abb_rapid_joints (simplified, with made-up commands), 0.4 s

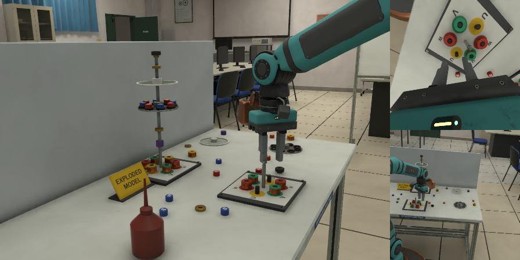R joints 20 -13 128 0 64 20, 463 -143 74, 0 0 -100, 64 77 0, 34. Camera 152 695 358, 53 -82 -23, -84 -54 -2
MoveAbsJ [19.5,-13.0,128.4,0.0,64.4,20.3], v10, fine, tool0;
g_MoveTo 34.3;

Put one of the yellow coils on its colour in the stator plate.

MoveAbsJ [21.5,-1.3,117.0,0.0,64.3,23.8], v300, fine, tool0;
